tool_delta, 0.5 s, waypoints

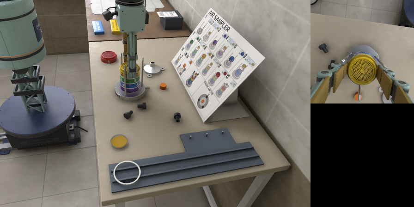R -63 507 778, 0 100 0, -24 0 97, 76. Base. Camera 632, 4 66 75, 100 -7 0

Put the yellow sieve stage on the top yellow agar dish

R499500504500500500512 B500500500
